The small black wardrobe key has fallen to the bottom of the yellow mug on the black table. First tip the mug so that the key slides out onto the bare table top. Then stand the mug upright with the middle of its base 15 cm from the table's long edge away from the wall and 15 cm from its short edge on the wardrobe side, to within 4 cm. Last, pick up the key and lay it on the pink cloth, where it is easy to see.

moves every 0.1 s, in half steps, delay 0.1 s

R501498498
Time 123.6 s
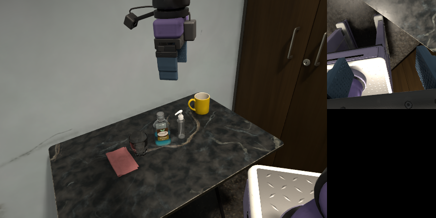C533 R502549360500600500525500597094e555441290

R504496505501504503500
R509492514500510504500
R511486526501518507500
R513484539501526510500
R517484548500532513500
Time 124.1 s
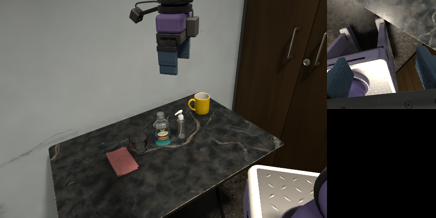C533 R504547366495600501538501593094e555441291

R521484554500534513500
R522488555500534513500
R524490556499534515500
R525492559498534517500
R524494561496534516500
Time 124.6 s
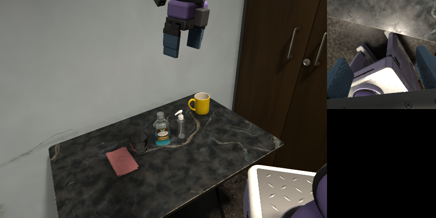C533 R510544382482598503565510575094e554441297

R524498561494534515500
R526500562494534515500
R527502560494534515500
R526504562494534515500
R528508563491532516500
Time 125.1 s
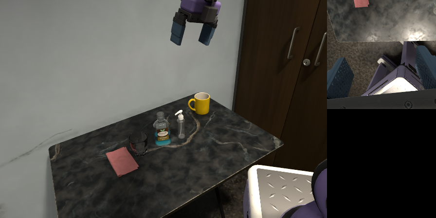C533 R516545400469595505583525549094e551444309

R526510562491532516500
R528512563491532516500
R526514562489532517500
R526518562489532517500
R527518560489530517500
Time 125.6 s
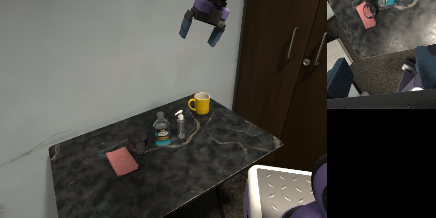C533 R523550417457590507589541519094e549449325

R528520563486530517500
R526522562484530517500
R525526559484530517500
R526528557486530517500
R525530559484530517500
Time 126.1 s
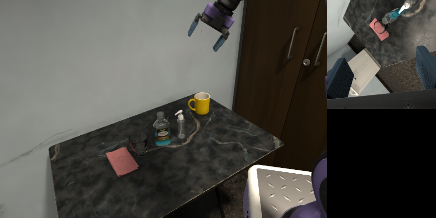C533 R530557435445583508582556487094e550458343

R523532558483528516500
R522534555482528517500e520544563
R523534554483528518500
R522536553482526517500
R518540551479526518500
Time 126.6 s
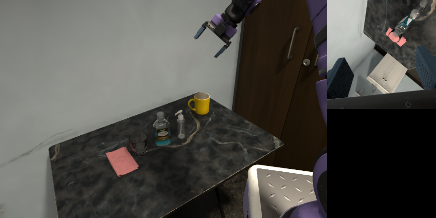C533 R536567451435575510565562456094e554470360

R519542549479526518500
R520542547479524518500
R518546546479524518500
R515548544479524518500
R514548542477522517500
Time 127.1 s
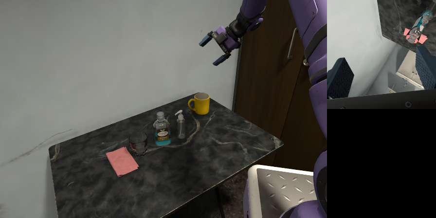C533 R540580465425565512541559430094e560486375

R513548539476522519500
R511552538476522519500
R509554534476520519500
R508558532474520518500
R505556528474518518500
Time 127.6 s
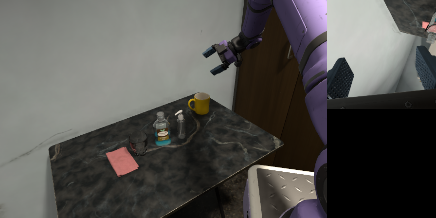C533 R543594474418556513518546413094e565501385

R502556526474518518500
R503560524472518519500
R498564520472516519500
R496564516472516519500
R496562512472516519500
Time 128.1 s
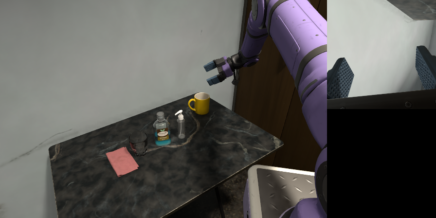C533 R542614482411543513495520402094e571526394

R493560508474514518500
R493552505478510515500
R495538502484508512500
R496520498492504507500
R499506497
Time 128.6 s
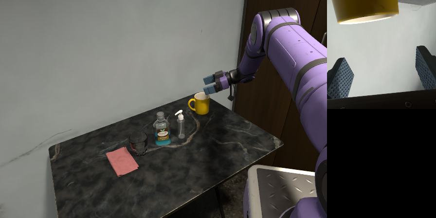C533 R540626483407534515485501401094e573540397

hold
hold
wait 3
R502494496
hold
hold
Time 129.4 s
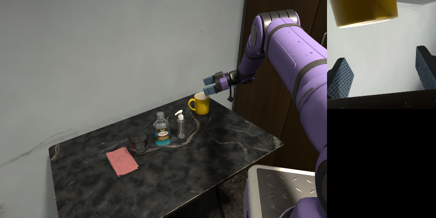C533 R540626483407534514485500401094e573541397

hold
R502514501
R503534506
R501552507498502499500
R497560505
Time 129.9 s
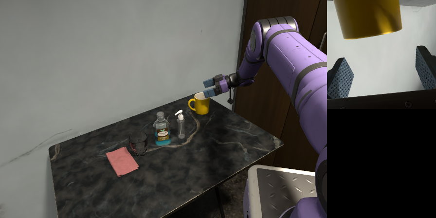C533 R541633484407535515484500401094e574548398

R496558503
R495554502
R495548502
R493542501
R496536500
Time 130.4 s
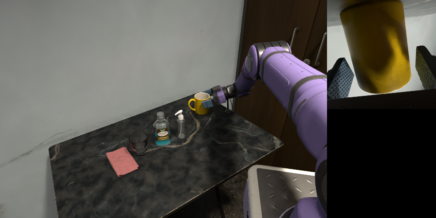C533 R539649485407535515484499401094e574564398

R494530499
R496516498
hold
hold
R502498496500500500460
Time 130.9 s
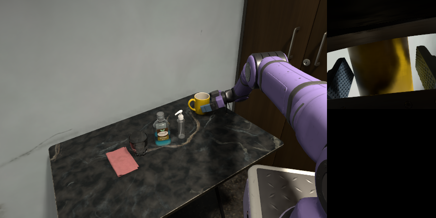C533 R538653486407535515484500401094e573569398

R501498498500500500460
R501496498500500500460e493506501
R501496498502500501490
R501494498502500501490
R501482498500500500490
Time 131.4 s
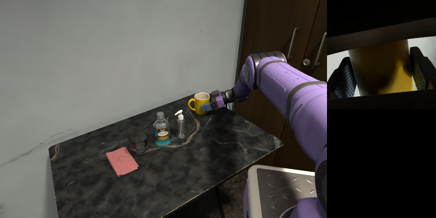C533 R538653485407535515484500401078e572569398

R501468498
R501460498
R501462498
R501474498
hold
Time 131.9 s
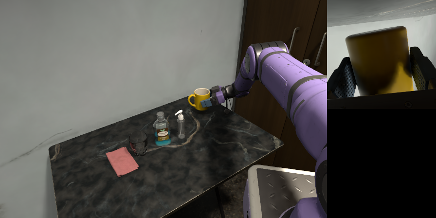C533 R538646486408535515484500401078e572561398

hold
R503492499508498502500
R504490502515498501500
R504488502522496501500
R503486499530496500500
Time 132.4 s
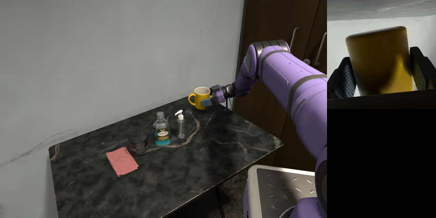C533 R538645486407533516486510401078e573561398

R501486498533496497500
R500488496533494497500
R499488493536494497500
R502490492536494497500
R500490491536494497500
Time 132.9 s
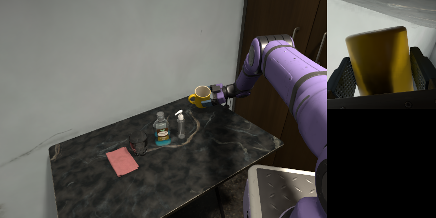C533 R538643485407530522492542409078e575556398

R499492488535494498500
R500494487535494498500e503492499
R500496487535494498500
R497498485535494498500
R500498484535496498500
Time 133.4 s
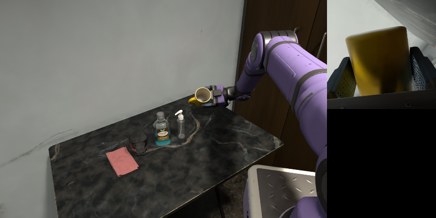C533 R537642482406524526498570428078e576554398

R500502484536496497500
R500502484536494497500
R498504487535494498500
R500504491535494498500
R503504495536494497500
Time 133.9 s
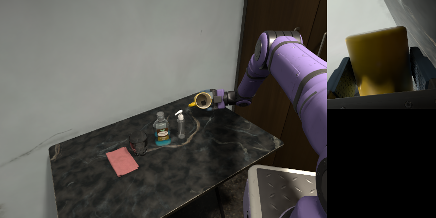C533 R537644479406518528504589455078e579555397

R502504496536496497500
R500502500535496498500
R500500500535494498500
R501500498536494497500
R500498496536494497500
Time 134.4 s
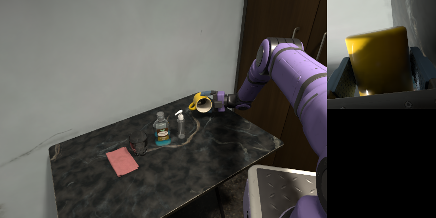C533 R537646479405512528508599488078e581560397

R498494495538494498500e496514500
R498494492535496498500
R497494489535496498500
R500492487535494498500
R500492484536494497500
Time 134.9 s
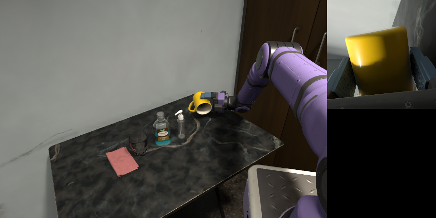C533 R536645477403505525511597522078e581562397

R498490483536494497500
R496490482533494497500
R498490483530496498500
R500492487523496499500
R501492489516498500500
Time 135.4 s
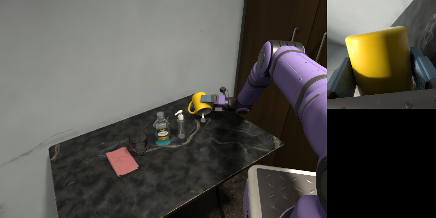C533 R535644473402501522512586550078e582561397

R501494494509500500500
hold
R501496498
hold
hold
R502496496496500500500
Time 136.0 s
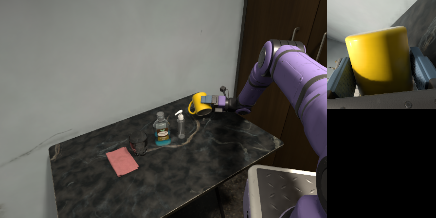C533 R535644473402500521512584553078e582561397

R502494496488502501500
R505494496480504503500
R507492495473504504500
R512490491467504503500
R516490488464504503500
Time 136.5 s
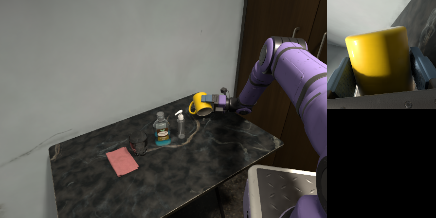C533 R536643472403503524512591540078e583558397

R519490485464506503500
R519492481466506504500
R524494477466504504500
R527496476464504503500
R528498474464504503500e504476497
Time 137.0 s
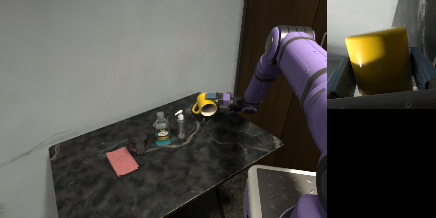C533 R542642467404509527510599503078e586549396

R528498470467504503500
R529498468467504503500
R531496467464506503500
R529494463464506503500
R527494462464504503500
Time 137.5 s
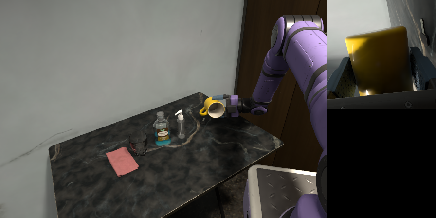C533 R550642459405516528507595469078e589542394

R528494461464504503500
R528494461466504504500
R526492460466504504500
R525492459464504503500
R522496460465504502500
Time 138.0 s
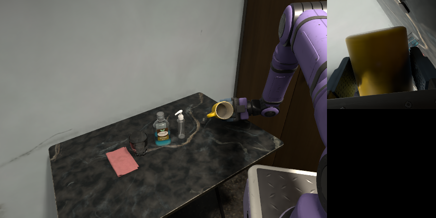C533 R557641449406523525502579438078e591534393

R522496460465506502500
R520498459464506503500
R517502459466504504500
R515504463466504504500
R515506465464504503500
